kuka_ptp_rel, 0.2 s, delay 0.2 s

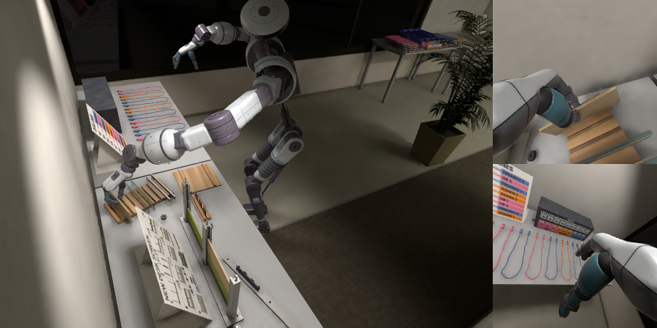R joints 21 86 9 132 -113 71 -136, 562 -407 351, 0 0 -100, 100 0 0, 119, tips 21 -14 152, 30 130 154, 6 130 155. L joints 113 63 -120 82 51 -49 86, 788 597 87, 0 0 -100, -74 -67 0, 2, tips 21 -47 153, 30 -69 155, 6 -70 154. Torso joints 481. Base. Camera 309 1618 1150, -9 -77 -63, -100 5 8

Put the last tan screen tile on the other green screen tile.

R: PTP_REL {A1 -0.06, A2 -0.03, A3 0.02, A4 0.10, A5 -0.08, A6 0.06, A7 0.08}
L: PTP_REL {A1 4.08, A2 4.24, A3 -1.18, A4 4.56, A5 0.37, A6 -1.34, A7 -2.63}
L: GRIP(0.2)
